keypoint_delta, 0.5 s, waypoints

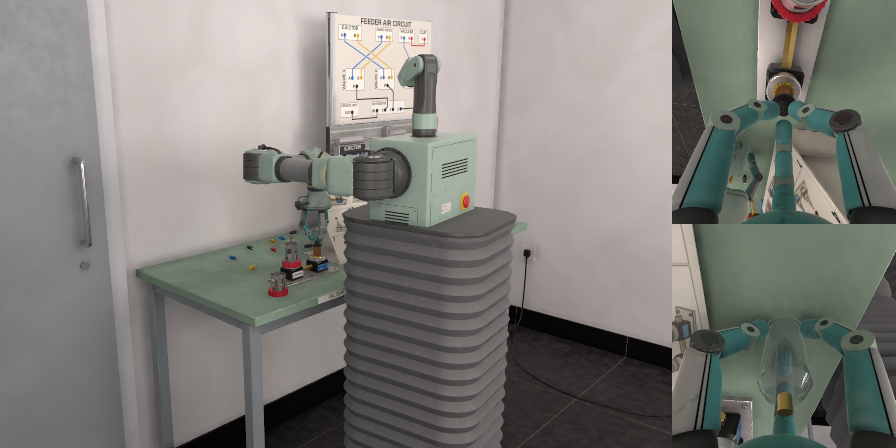R 131 611 2056, 0 100 0, 40 0 -92, 35, tips 0 -25 147, 23 13 147, -22 13 146. L -62 511 1970, 0 100 0, -99 0 10, 11, tips 0 14 147, 12 -7 146, -12 -7 146. Base. Camera 632, 0 23 97, 100 0 0

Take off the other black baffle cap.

R500481501494500515507500483t500491500i507504500m492504500 L500516500495500501504500500t500500500i500500500m500500500 B500500500
